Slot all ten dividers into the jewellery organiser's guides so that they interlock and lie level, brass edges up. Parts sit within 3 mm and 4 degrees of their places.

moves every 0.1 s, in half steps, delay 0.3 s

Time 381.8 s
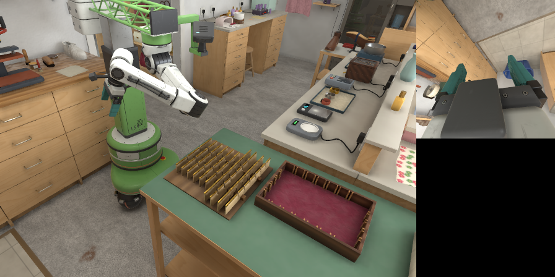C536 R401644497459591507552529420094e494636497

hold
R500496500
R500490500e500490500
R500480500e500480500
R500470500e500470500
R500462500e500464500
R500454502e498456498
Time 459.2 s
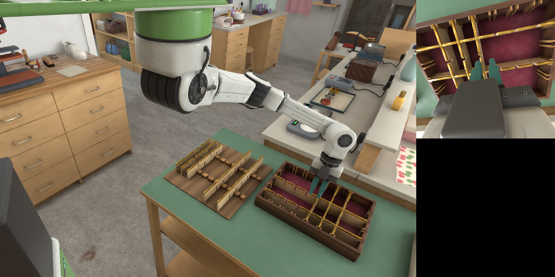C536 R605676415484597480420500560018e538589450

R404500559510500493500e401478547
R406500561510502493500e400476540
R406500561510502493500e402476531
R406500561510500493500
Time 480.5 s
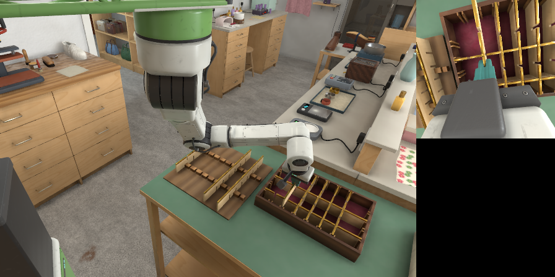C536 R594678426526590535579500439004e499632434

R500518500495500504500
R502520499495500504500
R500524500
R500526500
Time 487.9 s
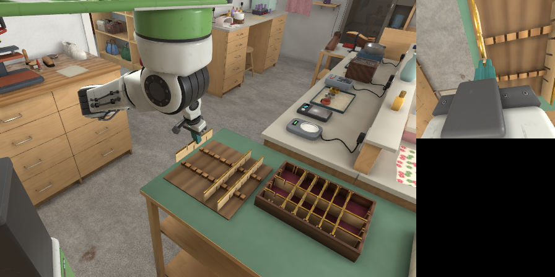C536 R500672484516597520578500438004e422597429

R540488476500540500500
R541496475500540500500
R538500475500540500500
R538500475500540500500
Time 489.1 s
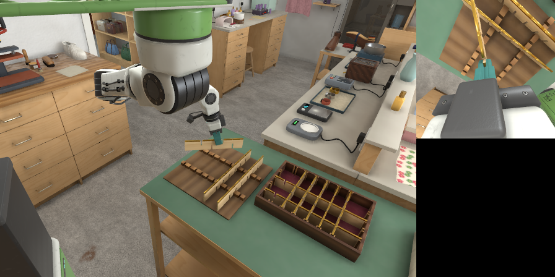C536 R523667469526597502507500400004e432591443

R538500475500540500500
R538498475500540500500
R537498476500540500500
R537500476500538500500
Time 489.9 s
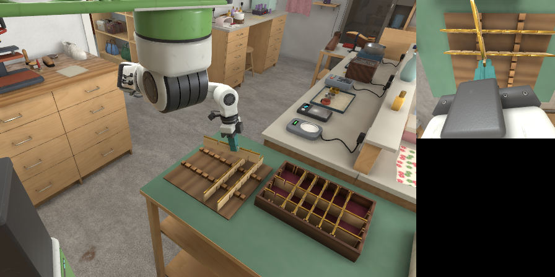C536 R541667458521597486447500415004e447590455

R537498476500540500500
R537498476500540500500e554492523
R537500476500538500500
R537500476500538500500
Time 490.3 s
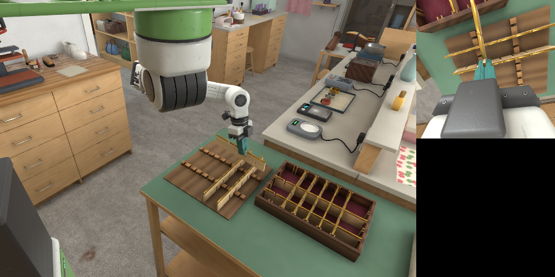C536 R547667454517597481427500432004e458590459

R537500476500540500500
R535498477502540499500
R535498477500540500500
R535498477500540500500
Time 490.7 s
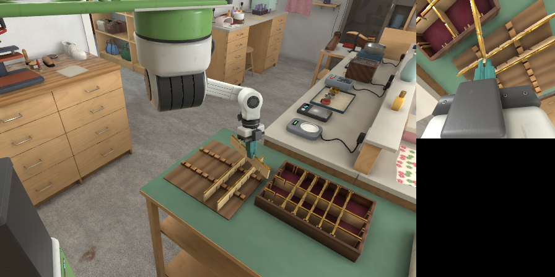C536 R555667449511597477410499456004e469589463

R537500476500540500500
R535500477500538500500
R535500477500538500500e561492506
R535500477500540500500
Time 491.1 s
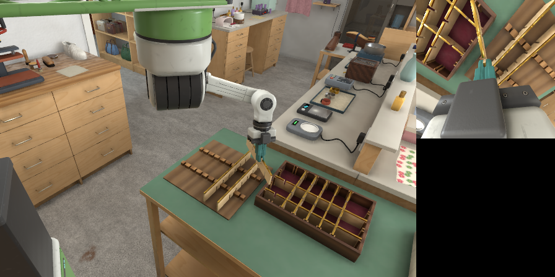C536 R563667444504597475401500484004e481589465

R536498479502540499500
R536498479502540499500
R536498479500540500500
R536500479500540500500
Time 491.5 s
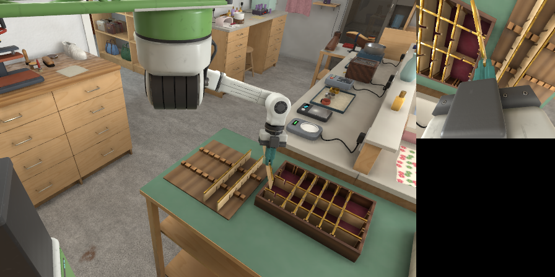C536 R570667439496597475401500513004e494588466

R536506479500538500500
R535514480500538500500e562498487
R530524481500534500500
R524528485502526499500
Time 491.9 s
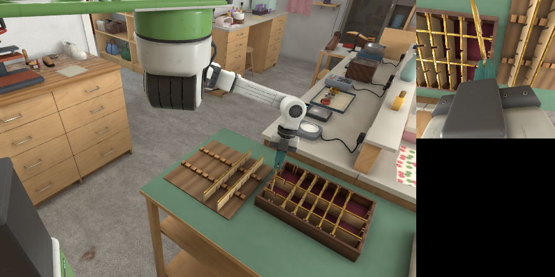C536 R579668434488597477411500545004e507588464

R516526491502516499500
R509520496500510500500
hold
hold
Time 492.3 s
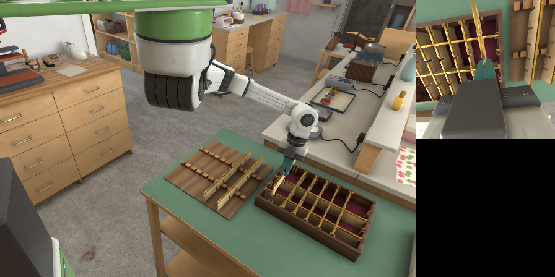C536 R583673431485597480419500559004e516589461

R500498500
hold
R500500500
R501508502503500498500
R501516502506502495500
R501518502506502495500
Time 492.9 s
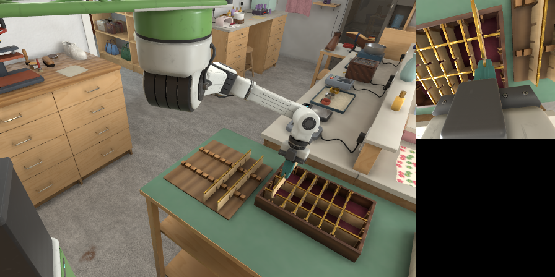C536 R584675431484597480420500560004e517590460

R500516500503500498500
R499514498
R496512495
R498514497497500502500
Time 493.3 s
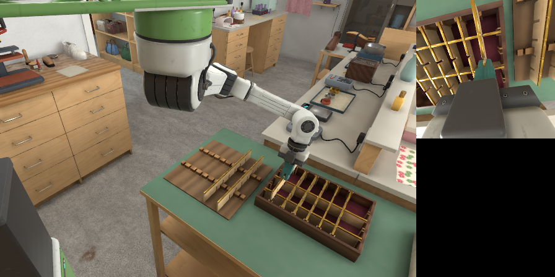C536 R584678432487598483421500561004e517591460

R499516498495500504500
R501518502495500504500
R501520502497500502500
R500524500
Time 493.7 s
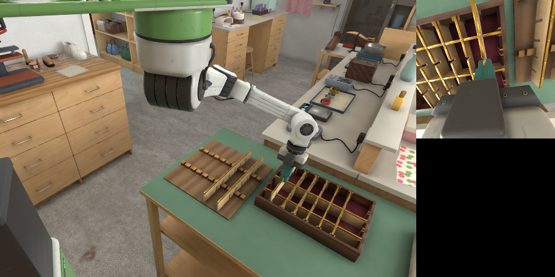C536 R584680431485597482421499561004e518593459

R500526500
R500530500500500500500e509512491
R500534500e507512490
R500532500
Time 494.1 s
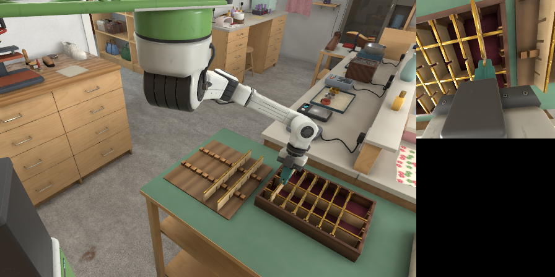C536 R584684431484597480421499561004e519596457

R500528500
R500512500
R500500500
hold
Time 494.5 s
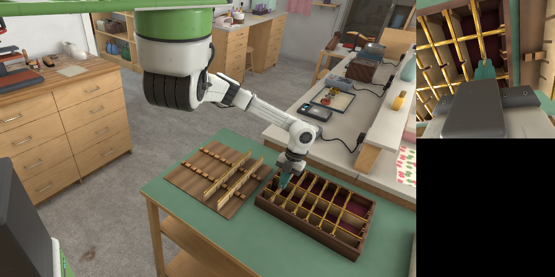C536 R584691431484596479420499561004e520599455

hold
R500500500500500500514
hold
hold
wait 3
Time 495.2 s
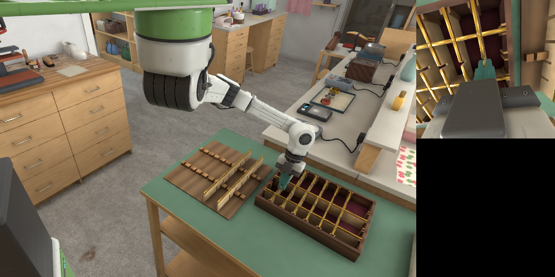C536 R584691431484597480420499561004e520599455

R500492500
R500460500
R497428502
R483428507505500496500e469454532
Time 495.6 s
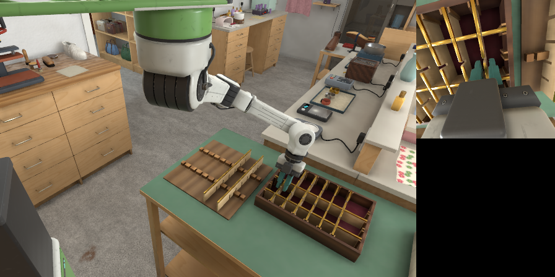C536 R584690431484596479421499561018e520599455

R465448513510500493500e451456535
R442466519515500487500e427462535
R427478528520500483500e406464533
R417494532523500481500
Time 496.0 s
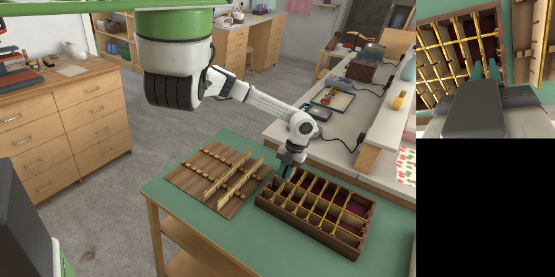C536 R579676434488598485420500561018e514590461

R419508531524500482500
R418516530523500484500
R422520529522500482500
R436516524518500484500
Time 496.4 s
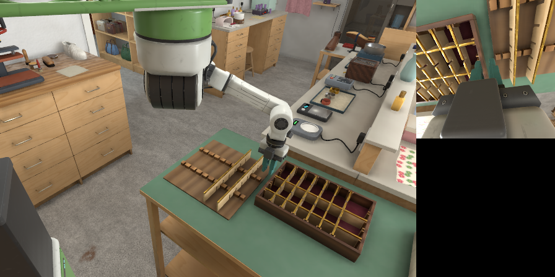C536 R562676440501600502420500561018e493584467

R456512517513500491500
R479506508
hold
hold
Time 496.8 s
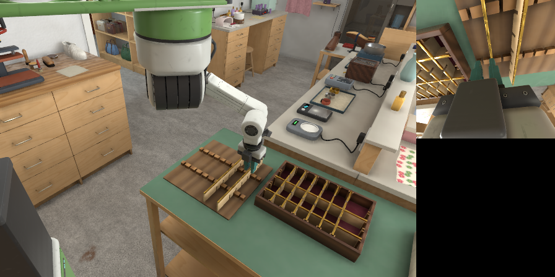C536 R551679444511599513420501561018e477583466

R496518501501500502500
R491536501
R493544500
R497542502
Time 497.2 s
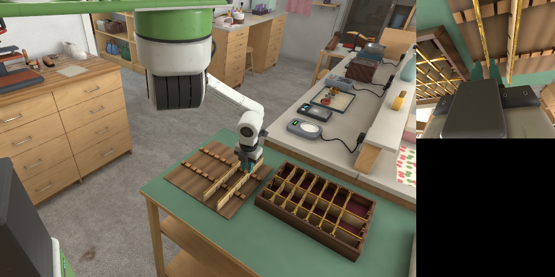C536 R550681445510599514420500561018e477583466

R500534500
R500524500
hold
hold
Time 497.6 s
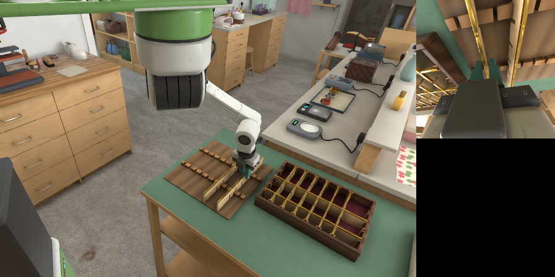C536 R549690445510599514420500561018e477589465

hold
R500500500501500502482
hold
hold
hold
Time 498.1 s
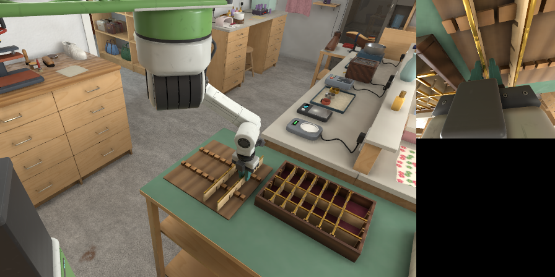C536 R549691445510599514420499561018e478590464

hold
hold
hold
hold
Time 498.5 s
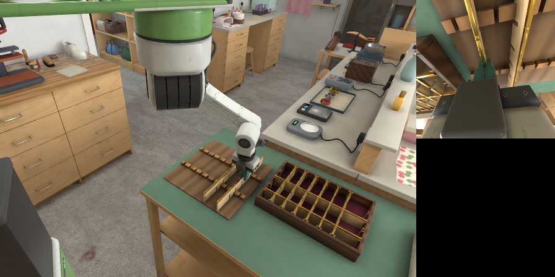C536 R549691445509599514420499561004e478590464

R500486500
R500462500
R500436500
R499414498
R506414498500496500500
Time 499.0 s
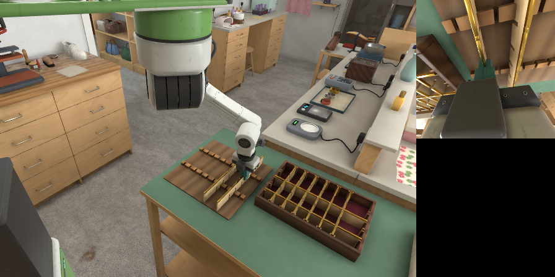C536 R549689445509599514420499561004e478587465

R518432494498488501500
R533456491498478501500
R547472491500470500500
R555484487500464497500
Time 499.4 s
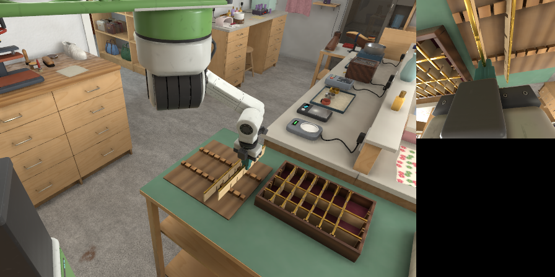C536 R549673445509599514419499559004e477578468

R558494488500462497500
R558498488500462500500
R558500488500462500500
R555500487502464499500
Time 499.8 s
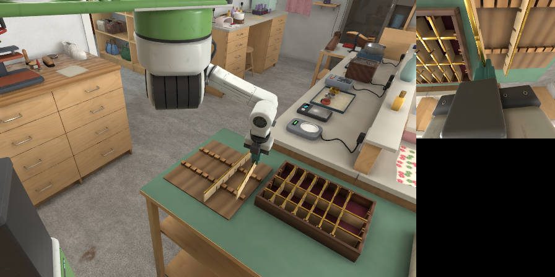C536 R559667443506599516408499539004e488582468

R555500487502464499500
R557498486500462500500
R557498486500462500500
R557498486500464497500
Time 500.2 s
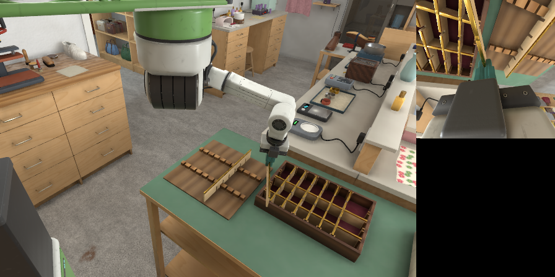C536 R571667440501598517401499512004e501588465

R558500488500464497500
R558500488500462500500
R557500486500462500500
R557498486502464499500
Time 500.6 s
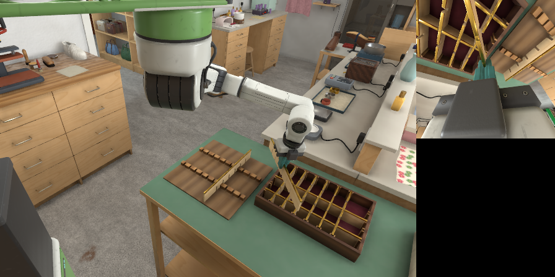C536 R584667437497598517401500485004e513592461

R557498486502464499500e557502473
R557498486500462500500e558500471
R557498486499462498500e555502467
R557504486500464497500e554504466
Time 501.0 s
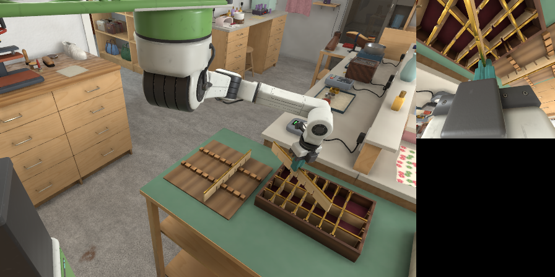C536 R597667434492598516411500455004e526594455

R557510486502464499500
R552518487500466500500
R542526490500472500500
R530528493502480499500
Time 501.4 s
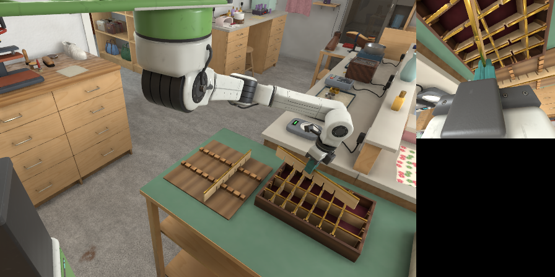C536 R608668432489598513424500435004e539595447

R519522496500488497500
R510512497500494497500
hold
R502500499
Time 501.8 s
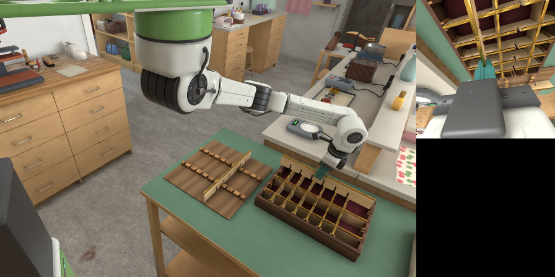C536 R616673430486598511438500422004e546597440

hold
hold
R499508498496500498500
R500518497494500495500
R500522500
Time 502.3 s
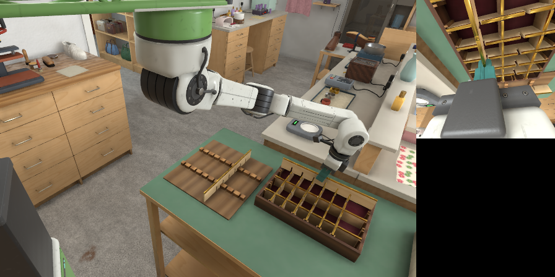C536 R617675430487598511439501421004e546597439

R500518500
R497514500
R496510501
R497512502501500502500
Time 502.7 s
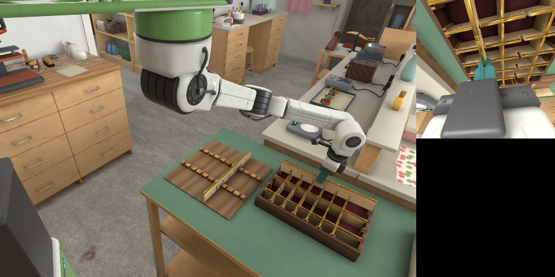C536 R617678429489599508439500421004e545600439

R498516501502498503500
R500518500
R502520499501500502500
R500522500
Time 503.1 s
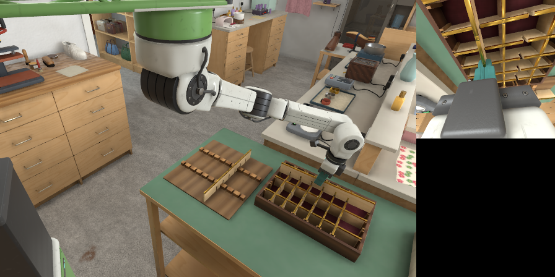C536 R617681429487599510440500420004e546600438

R502526499
R500530500
R499534498
R499534498
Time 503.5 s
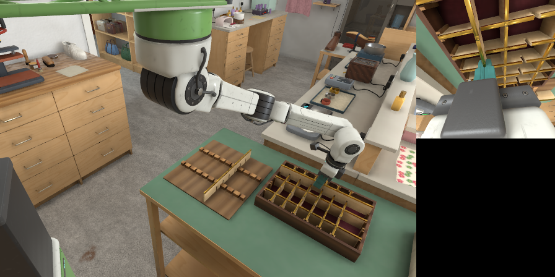C536 R617685429486599510440500420004e547602435

R499526498
R499512498
R499500498
hold
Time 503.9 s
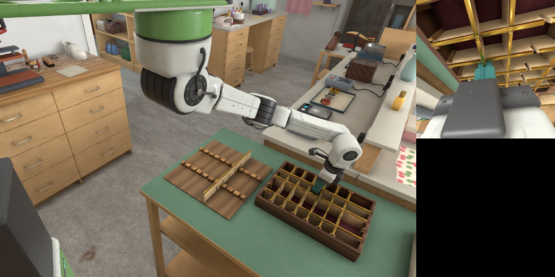C536 R617691429486598511440500420004e548604432

hold
R500500500498500501514
hold
hold
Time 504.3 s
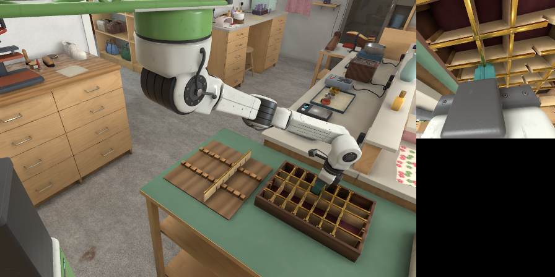C536 R617691429486598511440500420004e548604432

hold
hold
hold
R499492498
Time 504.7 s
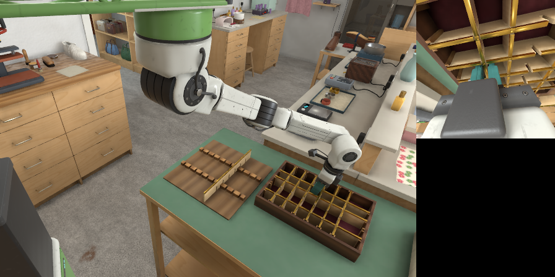C536 R617691429485598510440499420018e549604432

R500460500e492480520
R498428501e486468535
R486426505500508500500e477470544
R470446509500518500500e462482547
R451464518500526500500e446490551
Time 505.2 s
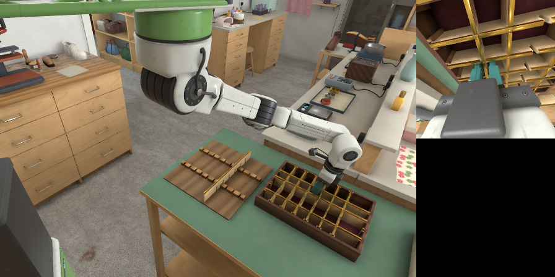C536 R617686429486598510439500420018e547601436

R436476521500534500500e434494552
R430490523500538500500e432496549
R430498523498540501500
R429500521498538501500
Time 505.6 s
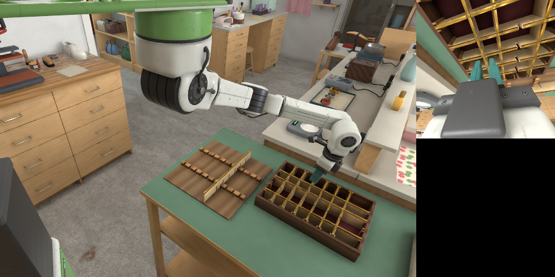C536 R609675432488599512429500430018e537598447

R429498521501538502500
R430500523501538502500
R430500523500540500500
R430500523500538500500
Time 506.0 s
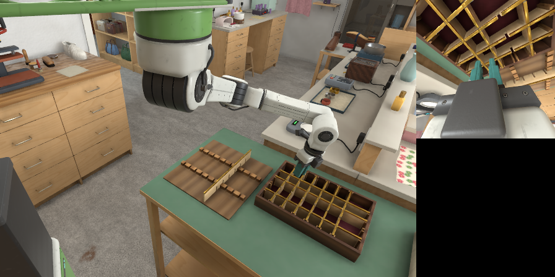C536 R595674437492599515412500453018e521597455

R430500523498538501500
R432500522498538501500
R430498523500538500500
R431498520500540500500
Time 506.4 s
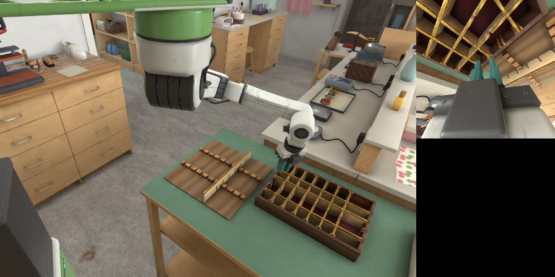C536 R578675442497599517401500484018e505594462

R430500523501540502500e430464516
R429500521501538502500
R431500520500538500500
R431504520498538501500
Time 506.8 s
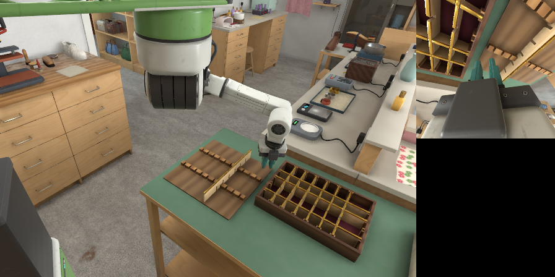C536 R565675446502599517400500509018e489589465

R432510522498538501500
R430516523500538500500
R432518519500538500500
R446516517500530500500
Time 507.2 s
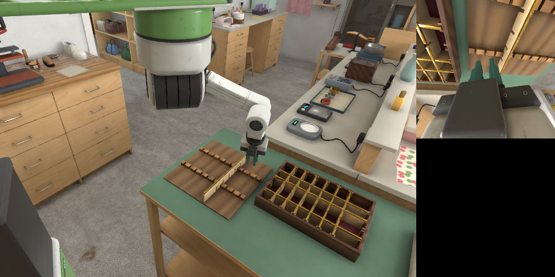C536 R550675451506599516407500537018e474581466

R464514511500520500500
R481508504500510500500
R493502500
hold
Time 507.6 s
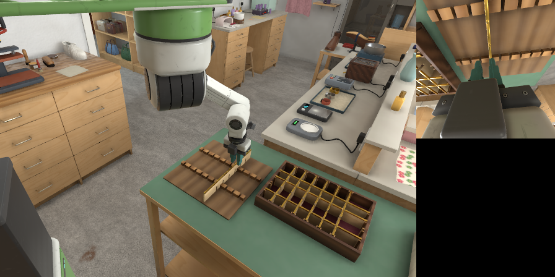C536 R537679455510599514419500559018e463577465

hold
R501516502500500503500
R502534503
R503544500501500502500
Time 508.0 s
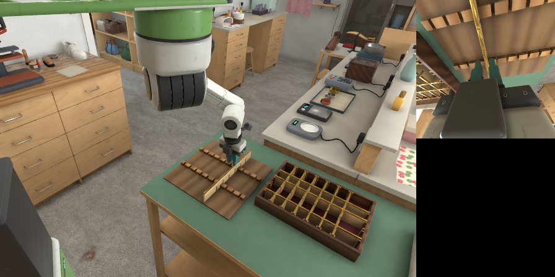C536 R536680455511599513420500560018e463576465

R502542499
R499534498
R500524500
hold
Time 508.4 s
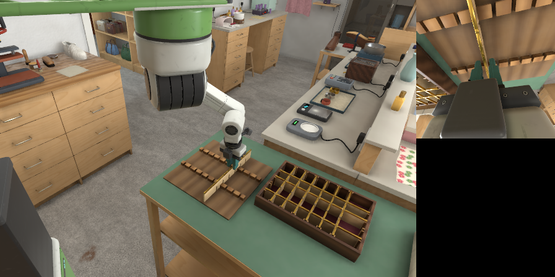C536 R537689456509599514420499561018e466582465

hold
hold
R500500500500500500482
hold
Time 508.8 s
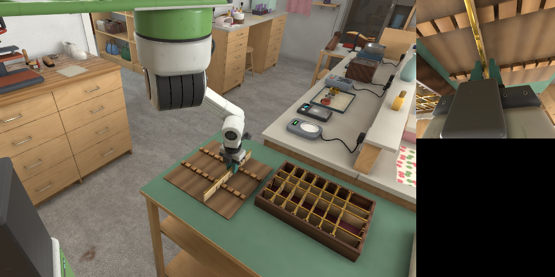C536 R537691456509599514420499561018e466584464

hold
hold
hold
hold
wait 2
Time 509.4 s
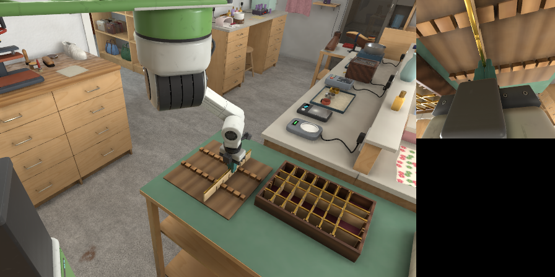C536 R537691456509599514420499561004e466584464

R500486500
R500462500
R500436500
R500414500
R504414495500496500500e482460503
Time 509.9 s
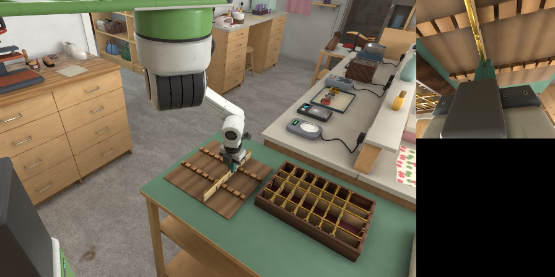C536 R537689456509599514420499561004e466581465

R516432488500488500500e491484501
R532456479500478500500e518506504
R546472472500470500500e545520507
R554484466500464500500
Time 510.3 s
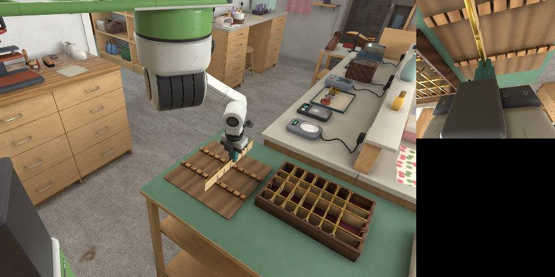C536 R538671454509599514418499557004e463573466

R558492463500462500500
R558498463500462500500
R556500462499464498500
R555500463500464500500
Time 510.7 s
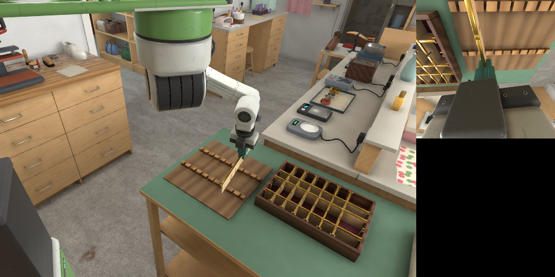C536 R547667449506599516408499539004e474579467

R556500465502462499500
R556500465502462499500
R555500463500462500500
R555500463500464500500
